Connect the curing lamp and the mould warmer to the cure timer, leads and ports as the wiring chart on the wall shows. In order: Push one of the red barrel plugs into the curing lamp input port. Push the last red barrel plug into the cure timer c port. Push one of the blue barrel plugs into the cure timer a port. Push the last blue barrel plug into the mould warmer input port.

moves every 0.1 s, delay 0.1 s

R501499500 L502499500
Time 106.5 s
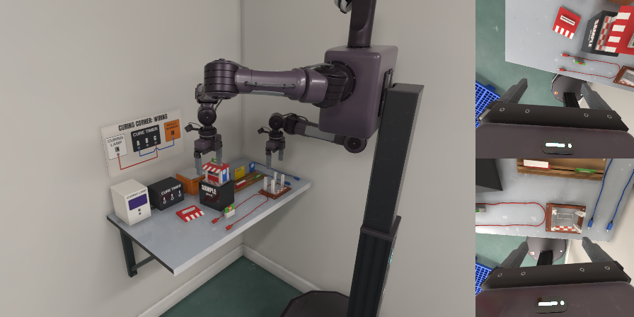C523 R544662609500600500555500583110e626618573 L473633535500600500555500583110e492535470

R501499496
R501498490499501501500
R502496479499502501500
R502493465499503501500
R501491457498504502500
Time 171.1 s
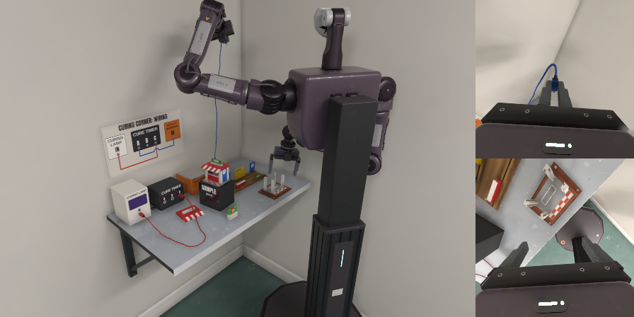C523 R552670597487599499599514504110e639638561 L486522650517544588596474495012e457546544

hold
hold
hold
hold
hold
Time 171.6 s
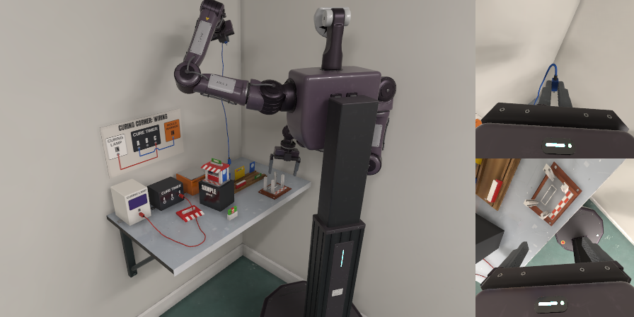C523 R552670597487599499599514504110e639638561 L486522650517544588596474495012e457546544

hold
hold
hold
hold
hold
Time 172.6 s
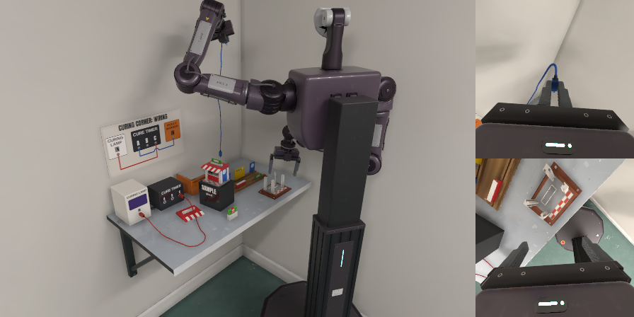C523 R552670597487599499599514504110e639638561 L486522650517544588596474495012e457546544

hold
hold
hold
hold
hold
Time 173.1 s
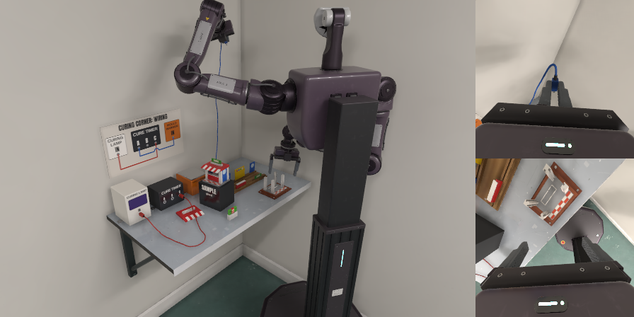C523 R552670597487599499599514504110e639638561 L486522650517544588596474495012e457546544

hold
hold
hold
hold
hold
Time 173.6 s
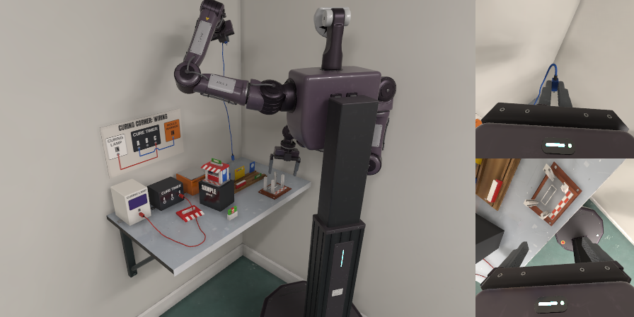C523 R552670597487599499599514504110e639638561 L486522650517544588596474495012e457546544

hold
hold
hold
hold
hold
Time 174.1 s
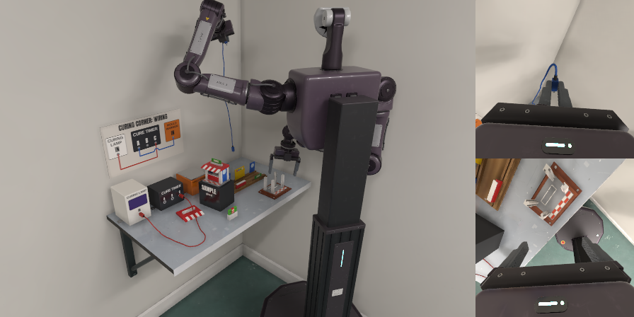C523 R552670597487599499599514504110e639638561 L486522650517544588596474495012e457546544

hold
hold
hold
hold
hold
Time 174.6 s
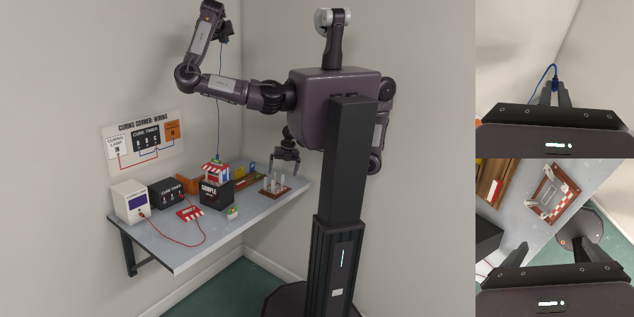C523 R552670597487599499599514504110e639638561 L486522650517544588596474495012e457546544

hold
hold
hold
hold
hold
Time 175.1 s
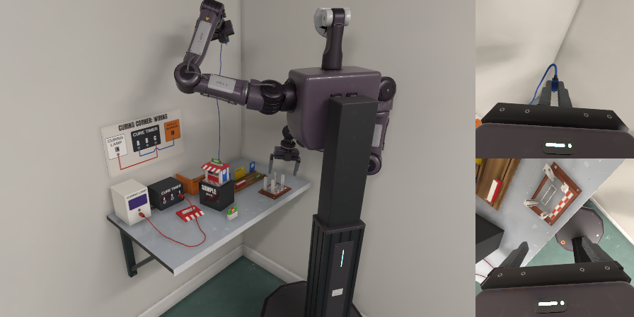C523 R552670597487599499599514504110e639638561 L486522650517544588596474495012e457546544

hold
hold
hold
hold
hold
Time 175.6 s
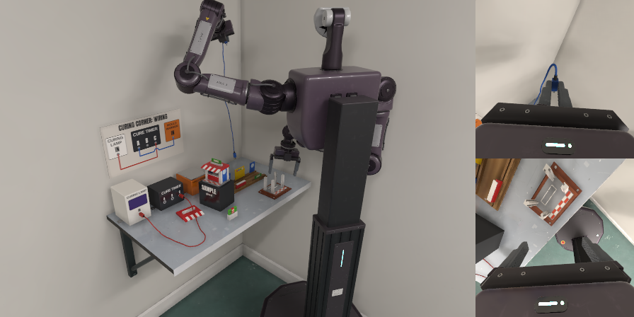C523 R552670597487599499599514504110e639638561 L486522650517544588596474495012e457546544

hold
hold
hold
hold
hold
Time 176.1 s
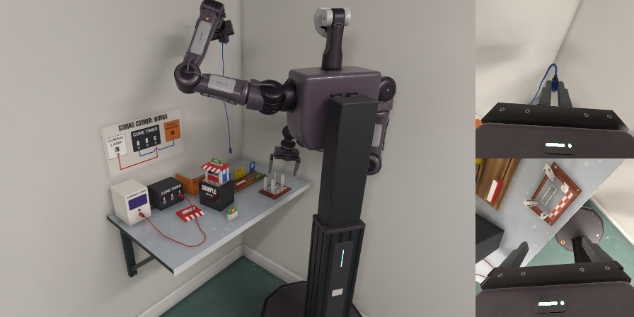C523 R552670597487599499599514504110e639638561 L486522650517544588596474495012e457546544

hold
hold
hold
hold
hold
